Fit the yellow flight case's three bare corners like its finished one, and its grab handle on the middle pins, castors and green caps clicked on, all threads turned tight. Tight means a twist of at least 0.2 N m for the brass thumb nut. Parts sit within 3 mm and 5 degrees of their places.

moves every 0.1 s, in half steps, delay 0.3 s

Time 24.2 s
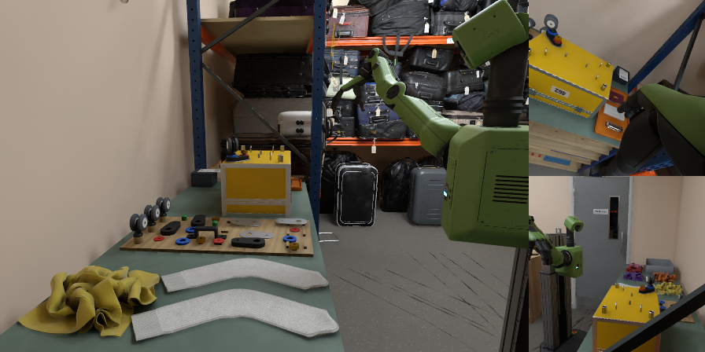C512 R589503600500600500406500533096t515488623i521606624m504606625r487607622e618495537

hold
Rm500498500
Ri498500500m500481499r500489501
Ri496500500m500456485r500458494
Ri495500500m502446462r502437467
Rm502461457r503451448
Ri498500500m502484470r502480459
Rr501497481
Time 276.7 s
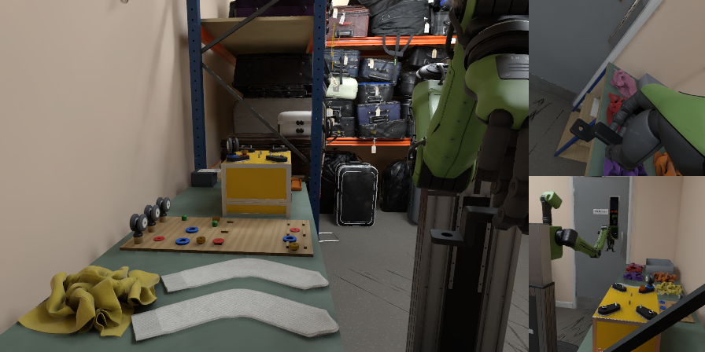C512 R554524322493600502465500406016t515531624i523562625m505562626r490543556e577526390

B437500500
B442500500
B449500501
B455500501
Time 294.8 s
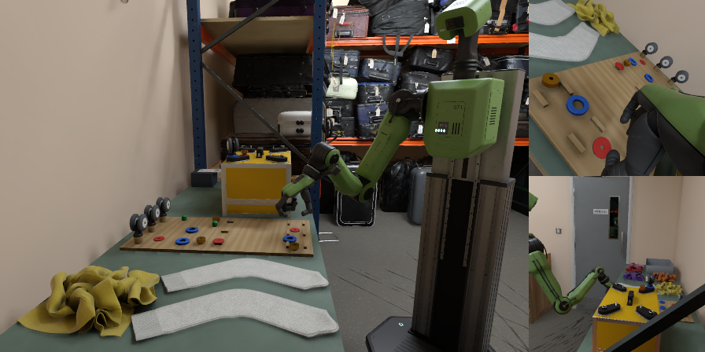C512 R523587494500600500403500477027t516517606i516576607m506544574r490541566e589576548

hold
hold
R500498498
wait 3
R500510500
R500520500500498500500
R500534500
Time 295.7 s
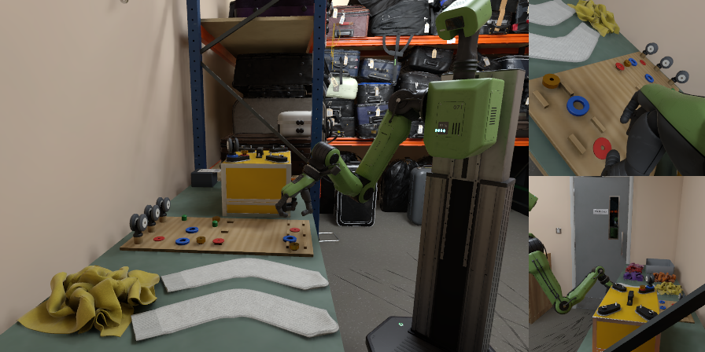C512 R523586494500600500403500477027t516518606i516576607m506544574r490541566e589576547

R502542500500496498500
R502540500
R500532500500496500500
R500522500
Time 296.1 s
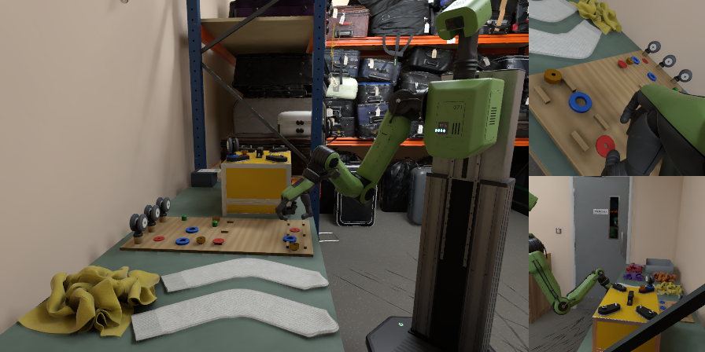C512 R523591494500600500403500476027t516518606i516576607m506544574r490541566e591577548

R502512500
R500504500
Ri500500501
R500502500
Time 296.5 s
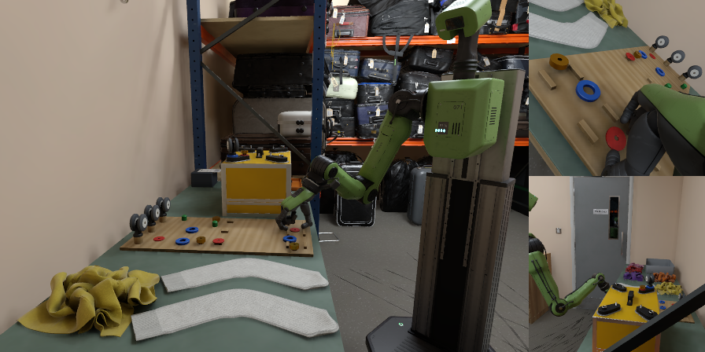C512 R523598494500600500403500474027t516518606i516576607m506544574r490541566e594578550

hold
hold
Rt500505500i500495501
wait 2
Ri501495500
Rt501501500i501495500
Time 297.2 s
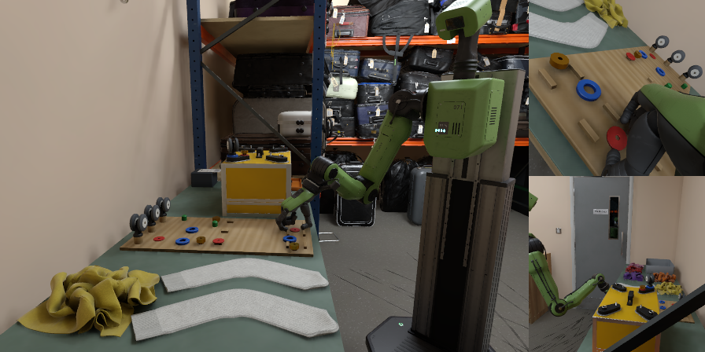C512 R523598494500600500403500474023t516521606i516574608m506544574r490541566e594579550

Rt501500500i501495500
Rt500496500i501495500
Ri500495500
Ri500495500
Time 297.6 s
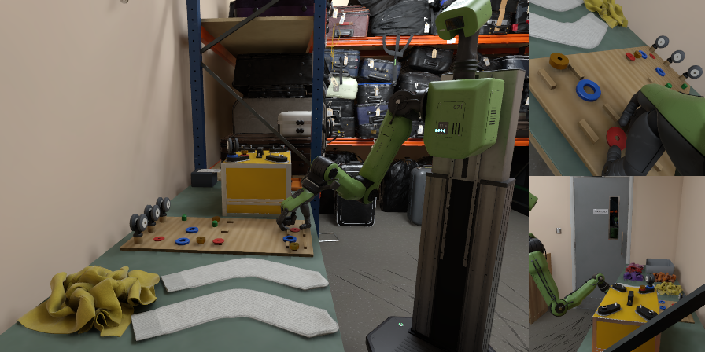C512 R523598494500600500403500474019t517523606i517570608m506544574r490541566e594579550

Ri500495500
Ri501495500
Ri501495500
Ri501495500
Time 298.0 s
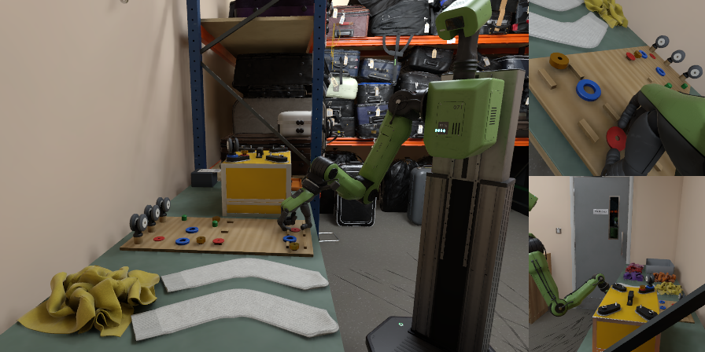C512 R523598494500600500403500474021t517519606i517566608m506544574r490541566e594579550

Ri500495500
Ri500495500
Ri501495500
Rt500502500i500499500
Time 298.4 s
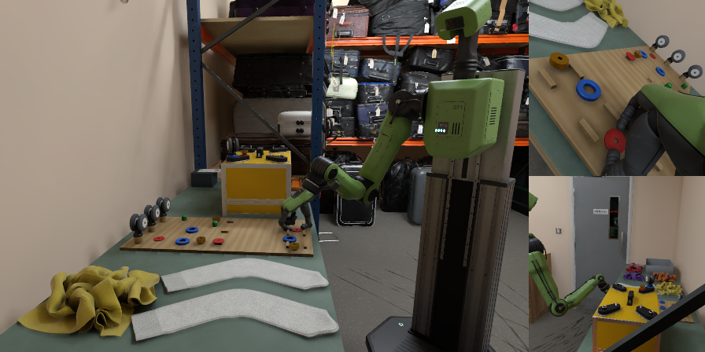C512 R523598494500600500403500474019t517519606i518561608m506544574r490541566e594579550

Rt500505499i501497498m500500498r500500498
R502502500m500500497r500500497
R500500500m500500497r500500497
R500490500m500500497r500500497
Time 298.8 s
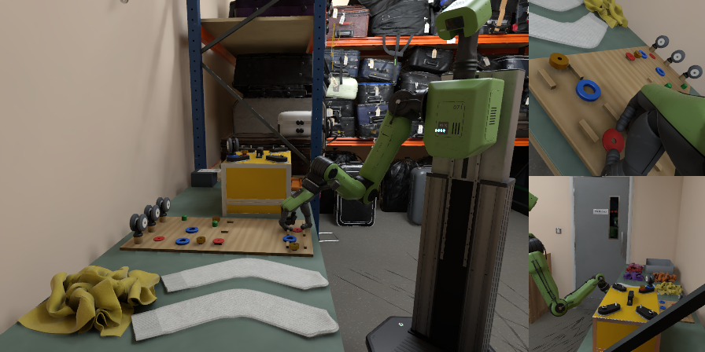C512 R523598494500600500403500474018t517520607i518561608m506544574r490541566e594579550

R500478500500502500500m500500497r500500497
R498464500
R500454500500504500500i500494497m500500497r500500497
R500456500
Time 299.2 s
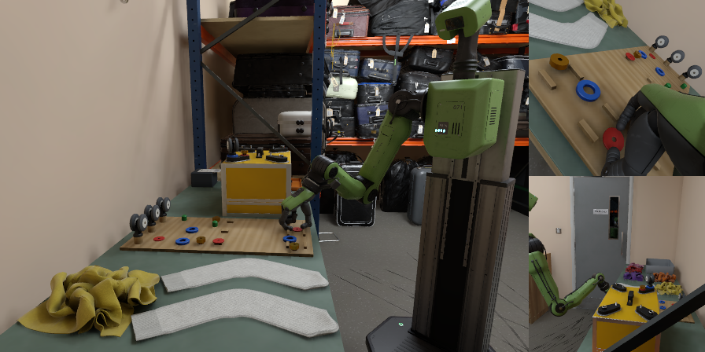C512 R524597494500600500403500474017t517521607i518562608m506544570r490541562e594578550

R500470500500502500500m500500497r500501498
R500484500
hold
Rm500501499r500501499
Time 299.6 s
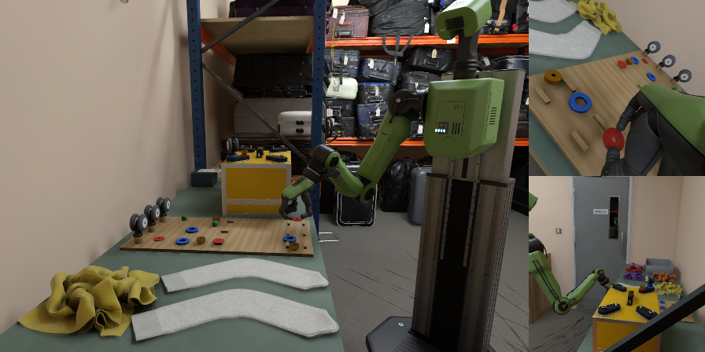C512 R523588494500600500403500477017t517521607i518562608m506544567r490541559e590577548

hold
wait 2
R497494490500498498500
R496488473501494496500
R494474447499488496500
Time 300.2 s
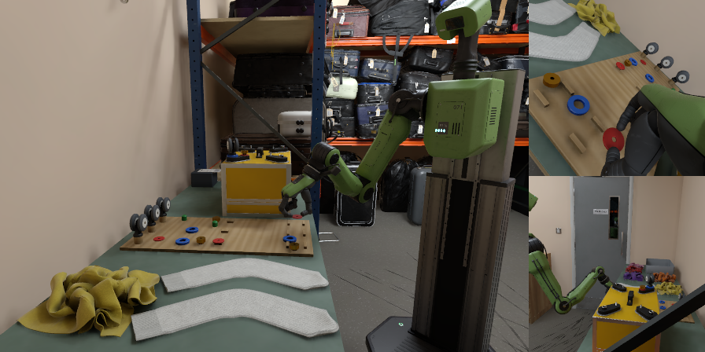C512 R523587494500600500403500477017t517521607i518562608m506545565r490542557e589576547

R492462426497482495500
R494452416497478495500
R496446413497476495500
R503440411496474497500
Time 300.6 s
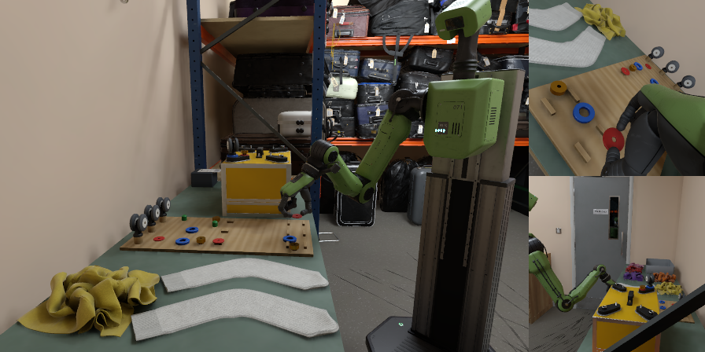C512 R523584488502600500404502472017t517521607i518562608m506545565r490542557e587575540

R508436414498474498500
R512432417498474500500
R516432419498472500500
R519430422498472502500
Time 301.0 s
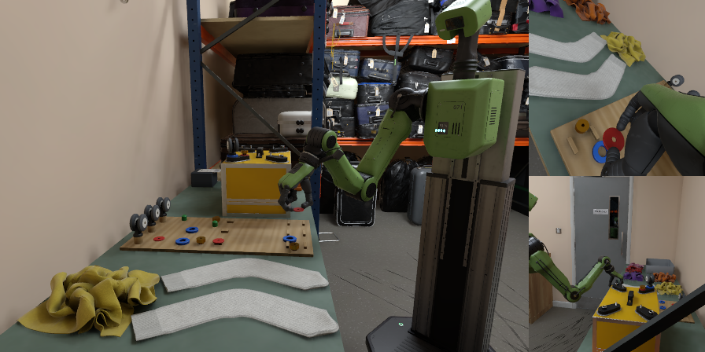C512 R522571467505600499412504454017t517521607i518562608m506545565r490542557e582565518

R523426425498472502500
R526424429499470504500
R530426432499470506500
R533428438499472506500
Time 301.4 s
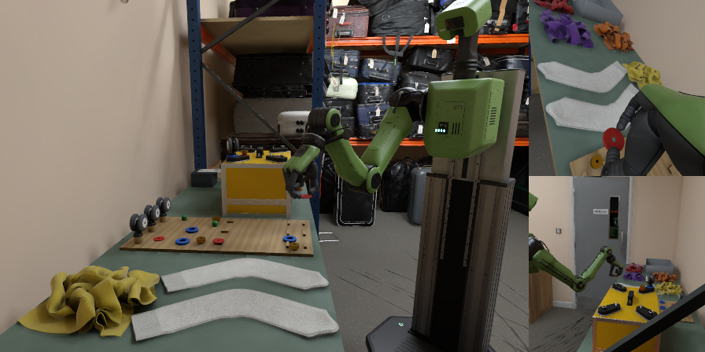C512 R525557452506600499421504438017t517521607i518562608m506545565r490542557e580557506

R532434448501476504500t498502498
R523454465501484504500
R515474480500490502500
R507488491
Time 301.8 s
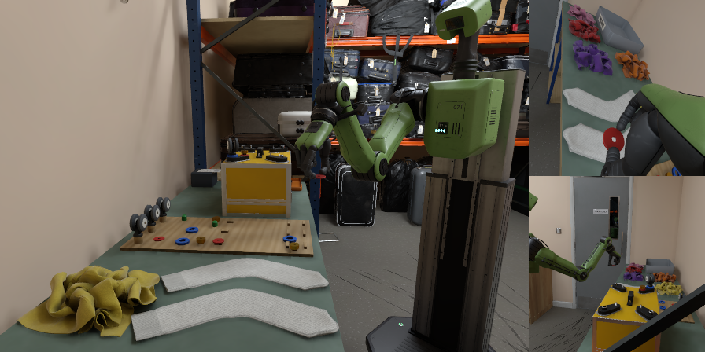C512 R531541438502600500437501423017t517521607i518562608m506545565r490542557e580544493

hold
hold
hold
hold
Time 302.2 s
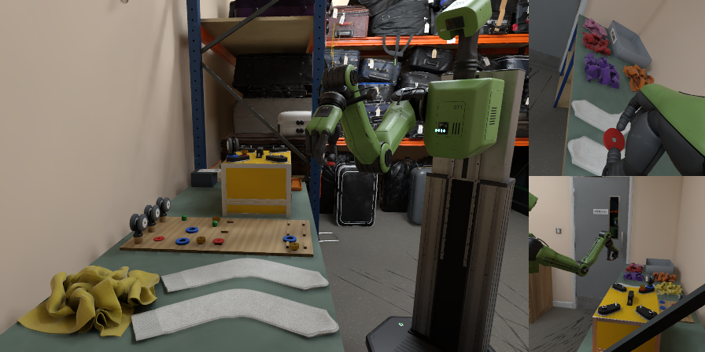C512 R534534432500600501444501417017t516521607i518562608m506545565r490542557e580538488

hold
B500500494
B500500484
B500500471
B500500459
R499500504 B500500449
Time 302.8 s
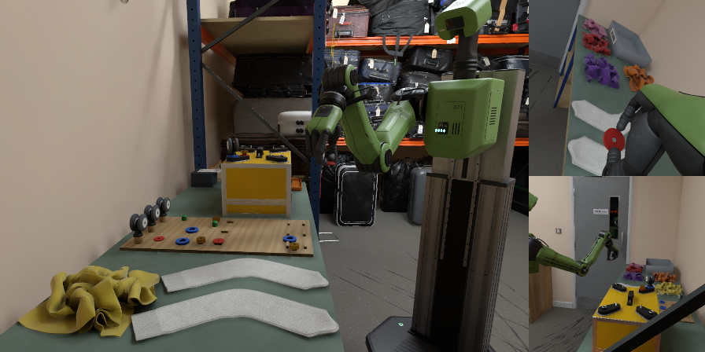C512 R534534433500600500443501418017t516521607i518562608m506545565r490542557e580538489

B500500441
R500500502 B500500434
B500500428
B500500425
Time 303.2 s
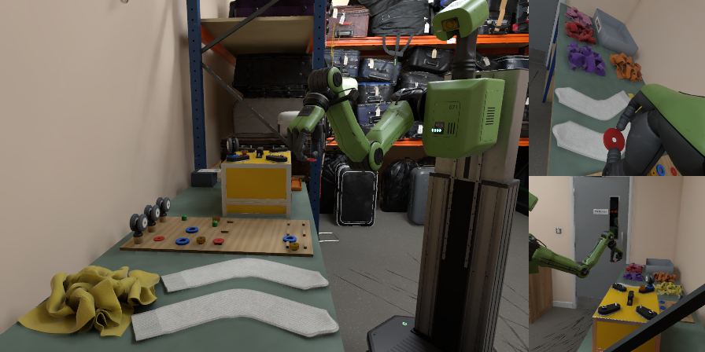C512 R524534449500600500434501425017t516521607i518562608m506545565r490542557e576538499

B500500423
B500500423
B500500424
B500500427
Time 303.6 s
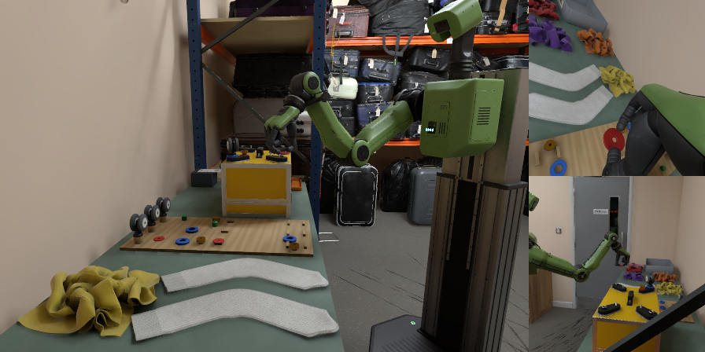C512 R510534482500600500420501441017t516521607i518562608m506545565r490542557e572538520

B500500433
B500500441
B500500450
B500500460
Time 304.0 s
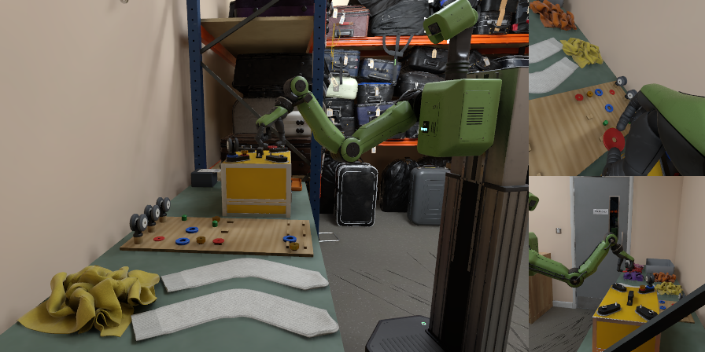C512 R504534520501600500408501461017t516521607i518562608m506545565r490542557e573538542

B500500471
R498500498 B500500482
Rt500502499
hold
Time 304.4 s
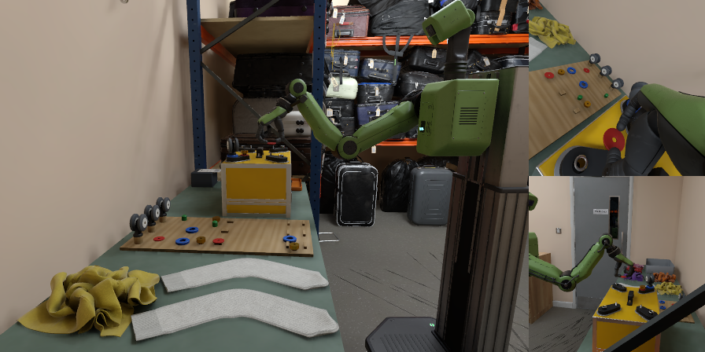C512 R505534545501600500403500476017t516521607i518562608m506545565r490542557e577538557

R500500498
hold
hold
hold
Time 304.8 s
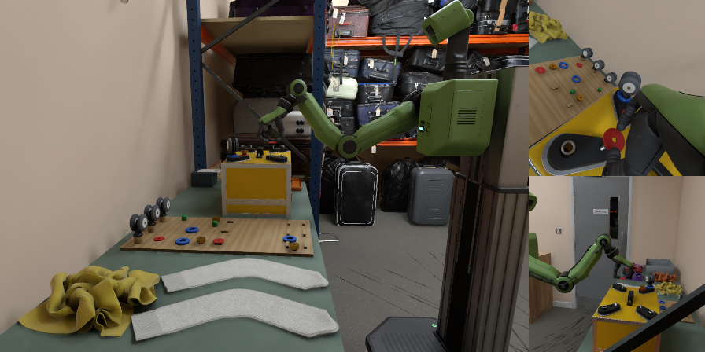C512 R506534550501600500402500479017t516521607i518562608m506545565r490542557e578538560

R500508502
R500514502
R501516504
R501516504500502500500
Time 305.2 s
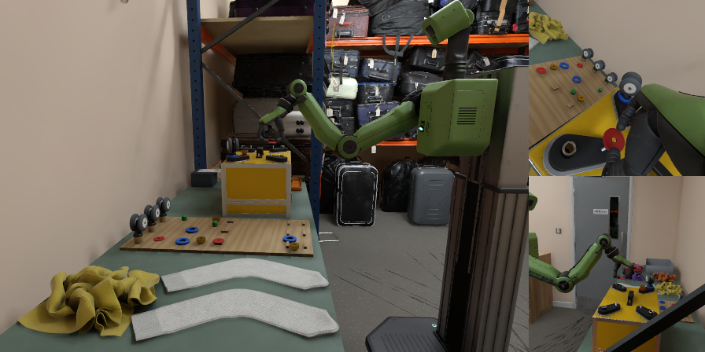C512 R506534550500600500402500478017t516521607i518562608m506545565r490542557e578538559

hold
hold
hold
hold
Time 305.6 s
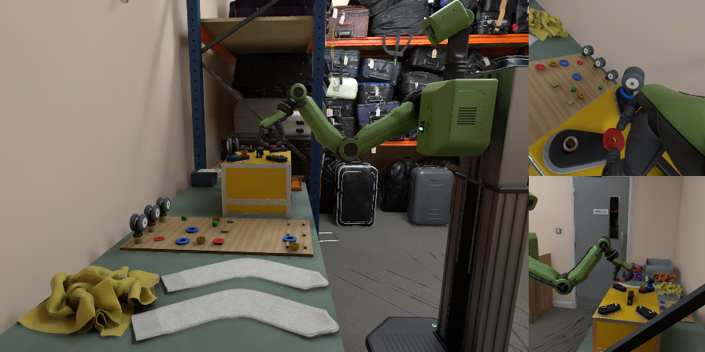C512 R506538551501600500402501479017t516521607i518562608m506545565r490542557e579541560

hold
R498504500
R498508500
R496516501
R494520501
R496520501
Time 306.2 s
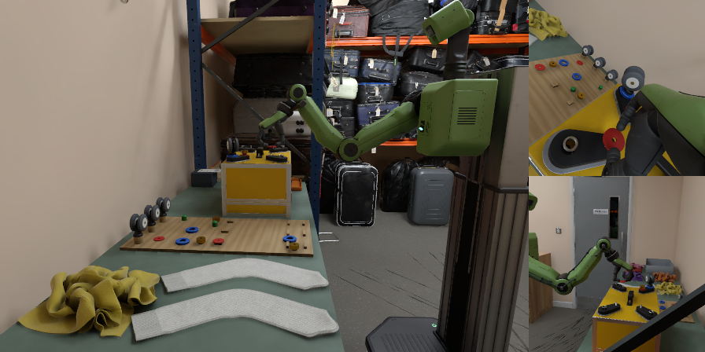C512 R505539551501600500402501479017t516521607i518562608m506545565r490542557e579541560

R498516502500500502500
R500512500
R500506500
hold
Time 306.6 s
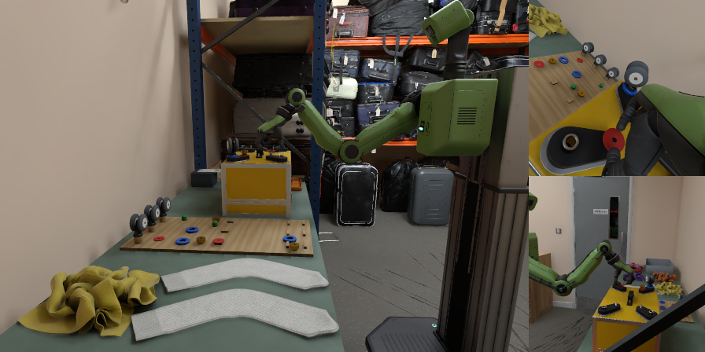C512 R505542551500600500402500479017t516521607i518562608m506545565r490542557e580543560

hold
R500500500
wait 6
R500504500
R500508500
R502510500
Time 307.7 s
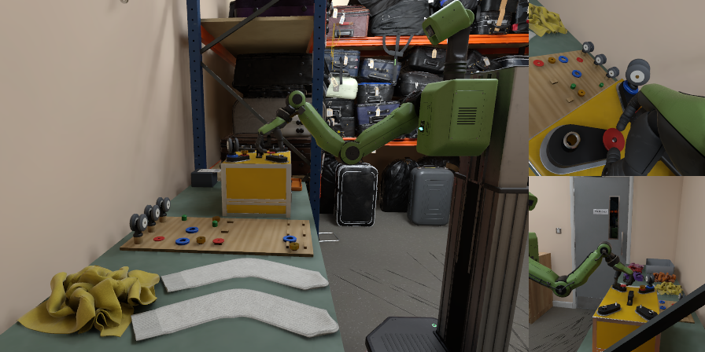C512 R504544551500600500402500479017t516521607i518562608m506545565r490542557e581544560

R500510500
R500506500
hold
hold
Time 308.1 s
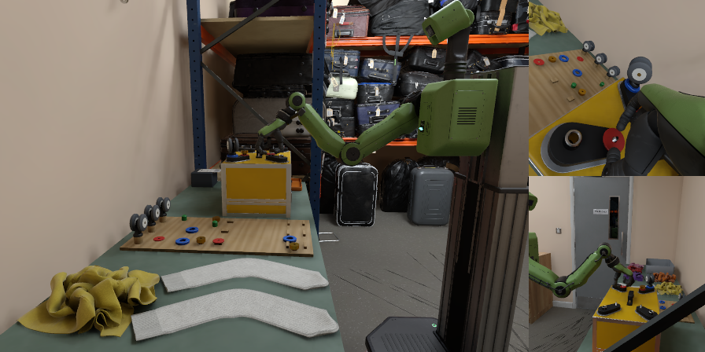C512 R505545551500600500402500479017t516521607i518562608m506545565r490542557e581545560

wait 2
Rt500501499i500497499
Rt500501500i500499500
R500500500t500498500i500502500
Rt500497500i500503500
Rt499495500i499507499m500500501r500500501
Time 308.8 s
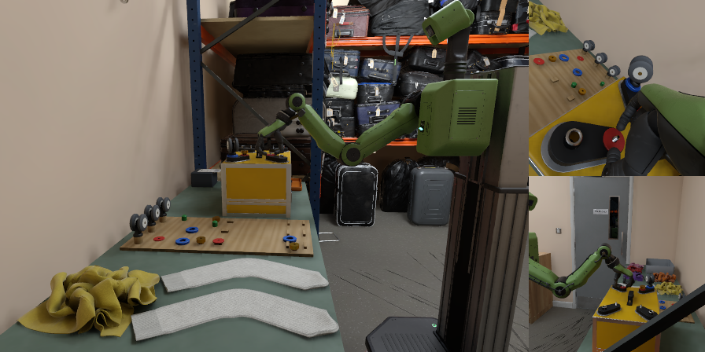C512 R505546551500600500402500479017t516521607i518562608m506545565r490542557e582546560

Rt499495501i498513499m500499505r500499504
Rt500498500m500499507r500499505
Rt500502499i499506500m500499506r500499505
R500498500t501503499i500501500m500500504r500499504
